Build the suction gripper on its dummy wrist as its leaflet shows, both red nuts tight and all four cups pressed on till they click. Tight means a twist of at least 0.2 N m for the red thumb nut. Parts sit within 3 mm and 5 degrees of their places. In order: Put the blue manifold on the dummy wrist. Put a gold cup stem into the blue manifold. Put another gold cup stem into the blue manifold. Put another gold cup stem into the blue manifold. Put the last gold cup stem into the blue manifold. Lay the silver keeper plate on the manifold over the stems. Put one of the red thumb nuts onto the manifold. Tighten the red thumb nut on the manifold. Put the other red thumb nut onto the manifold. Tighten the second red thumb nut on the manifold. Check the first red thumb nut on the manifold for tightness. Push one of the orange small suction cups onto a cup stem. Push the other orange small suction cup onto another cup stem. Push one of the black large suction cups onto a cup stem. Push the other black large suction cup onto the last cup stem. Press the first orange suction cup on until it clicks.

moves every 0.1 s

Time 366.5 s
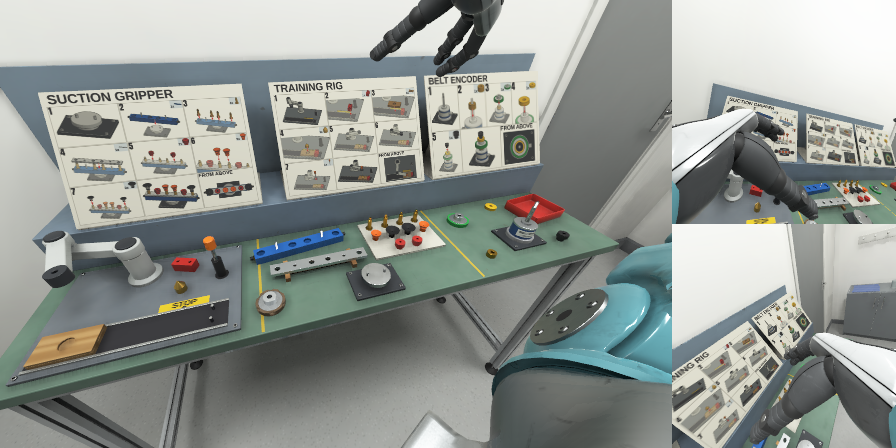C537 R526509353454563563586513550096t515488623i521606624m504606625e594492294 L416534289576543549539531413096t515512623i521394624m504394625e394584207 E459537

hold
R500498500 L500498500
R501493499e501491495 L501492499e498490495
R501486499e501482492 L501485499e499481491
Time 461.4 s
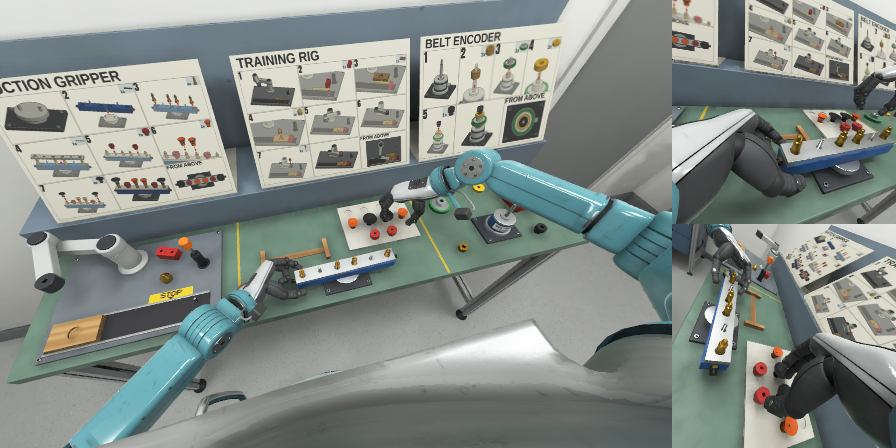C554 R540634349496600498406497535039t515520624i521573626m504574625e610574289 L479644312576562519525499403031t515485624i515422625m506456574e410607217 E486554

R497518504503491495500
R499515502502495497500
R500510501
R500506500
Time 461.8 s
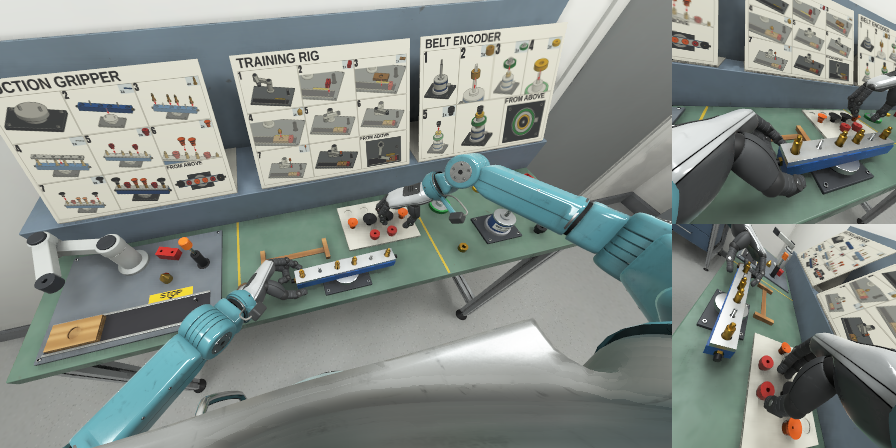C554 R540639350500600500404500528039t515520624i521573626m504574625e606577291 L479644312576562519525499403031t515485624i515422625m506456574e410607217 E486554

R500504500
hold
hold
hold
R500509500 Lt500495500i500505500
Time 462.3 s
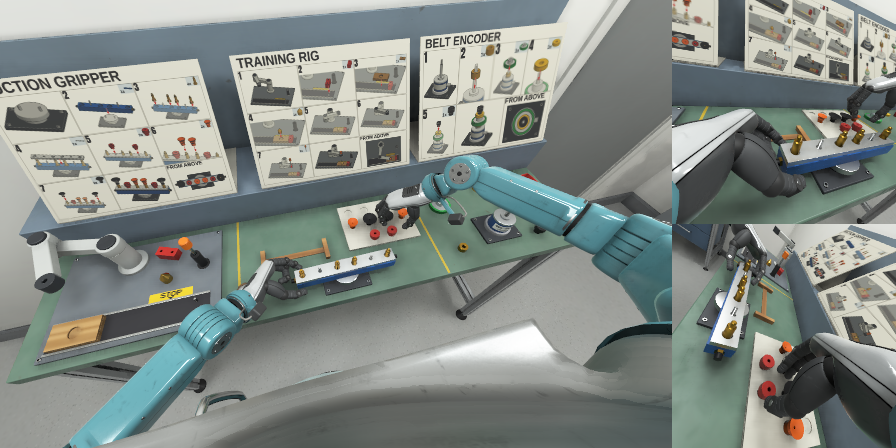C554 R540640350500600500404500528039t515520624i521573626m504574625e606578291 L479644312576562519525499403031t515485624i515422625m506456574e410607217 E486554

R500517501
R499519501 Li500505500
R499515501 Lt500496500i500505500
R500509500 Lt500496500i500505500
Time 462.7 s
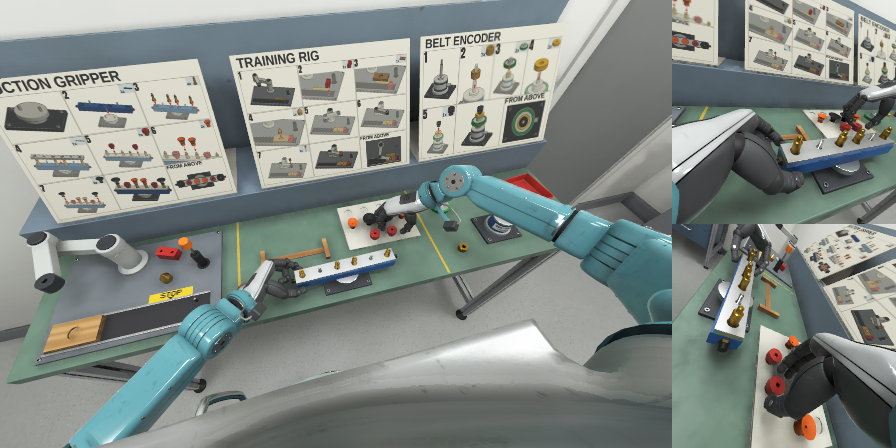C554 R539647350500600500404500528039t515520624i521573626m504574625e604581290 L478644312576562519525499403023t516480624i515427625m506456574e410607217 E486554

Li500505500
Lt500496500i500499500
L500501500t500496500
Lt500488498i501514497m500500499
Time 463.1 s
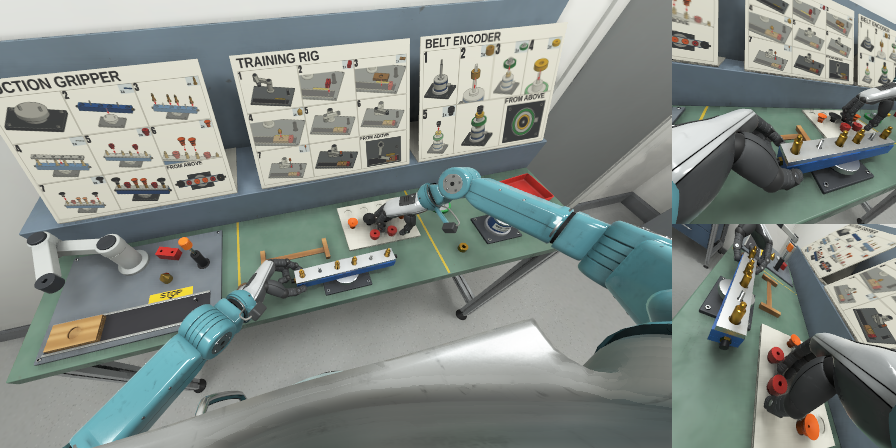C554 R539648350500600500404500528039t515520624i521573626m504574625e603581290 L478644312576562519525499403019t516476624i515427626m506456574e410607217 E486554

Lt502476493i504529491m500500497
Lt503466486i506538484
Lm500500497
Rt500502500i500497500m500498500 Lt503464485i505537484m500500497
Rt500505500i500494500m500496500 Lm500500497
Rm500496500 Lm500500497
